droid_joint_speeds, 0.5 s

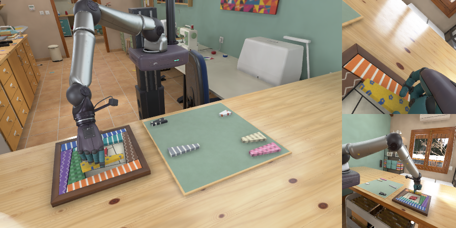R joints 66 72 37 71 -8 20 -54, 565 -386 46, 0 0 -100, 100 1 0, 16, tips 17 25 107, 17 67 108, 6 45 63, -10 42 56, -22 42 51. Torso joints 872. Base. Camera 1135 -361 536, -79 33 -51, 40 92 -3

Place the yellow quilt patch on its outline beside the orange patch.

[-0.08, -0.02, -0.10, 0.05, -0.01, -0.16, 0.06, 1.00, 0.000, 0.000, 0.000, 0.000, 0.000, 0.000, 0.000, 0.000, 0.000, 0.000, 0.000, 0.000, 0.000, 0.000, 0.000, 0.000, 0.000, 0.000, 0.000]
